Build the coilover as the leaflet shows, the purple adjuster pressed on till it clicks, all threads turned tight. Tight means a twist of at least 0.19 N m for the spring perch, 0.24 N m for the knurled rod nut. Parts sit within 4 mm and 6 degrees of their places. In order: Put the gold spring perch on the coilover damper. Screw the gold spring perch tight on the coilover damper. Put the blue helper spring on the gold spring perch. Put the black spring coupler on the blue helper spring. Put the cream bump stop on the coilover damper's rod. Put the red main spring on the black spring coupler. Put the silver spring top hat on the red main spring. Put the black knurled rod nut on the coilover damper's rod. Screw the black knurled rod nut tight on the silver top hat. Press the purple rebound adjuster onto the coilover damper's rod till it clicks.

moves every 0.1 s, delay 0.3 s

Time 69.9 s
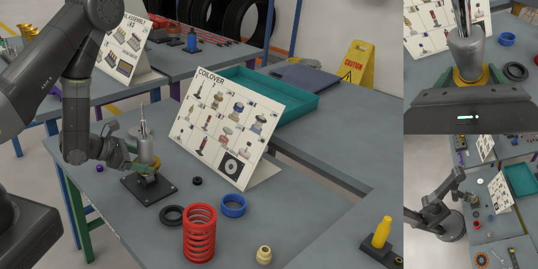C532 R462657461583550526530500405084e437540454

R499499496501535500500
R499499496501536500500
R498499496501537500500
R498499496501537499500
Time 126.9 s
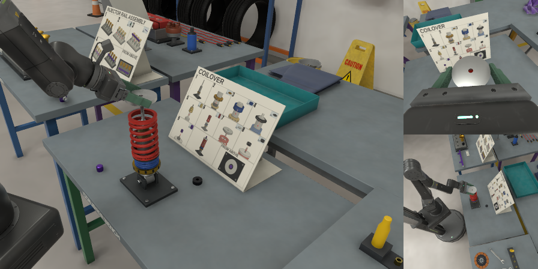C532 R462603462576555536542500409086e399491401

R500518499
R499517500
R499513500
R499506499
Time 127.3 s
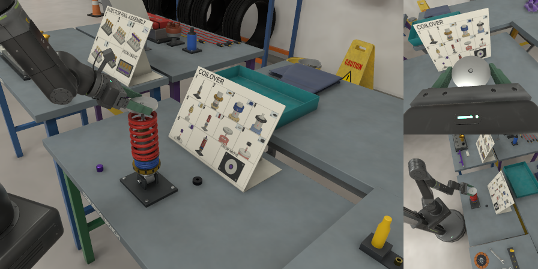C532 R462607462576554535542500409086e404493407

hold
hold
hold
R500500500500500500523
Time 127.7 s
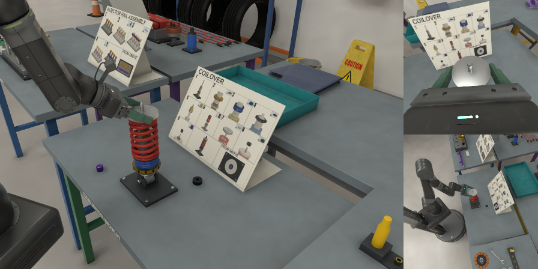C532 R462614462576554536542500409086e409496412

hold
hold
hold
hold
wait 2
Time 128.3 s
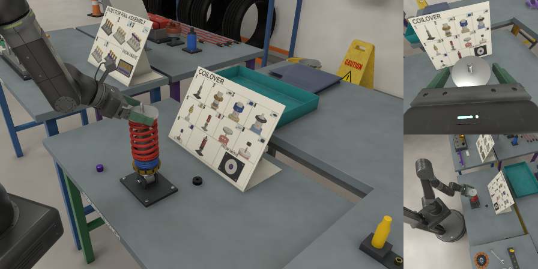C532 R462614462576555536542500409110e410496412

hold
R494477497
R492459495499500501500
R503466498497500506500
R520483506494500512500
R526495510494499513500
